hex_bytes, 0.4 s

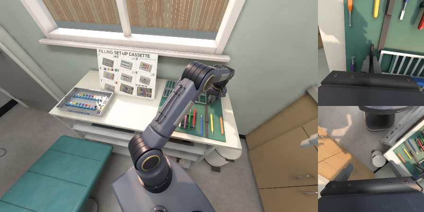R 448 312 67, 0 100 0, -62 0 78, 110. L 356 595 517, 0 100 0, -98 0 19, 9. Base. Head 52 52. Camera 621, 0 79 62, 100 0 0

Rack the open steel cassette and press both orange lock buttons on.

8037FC7FF8008008000008D3A03527800800800F13800800800800800
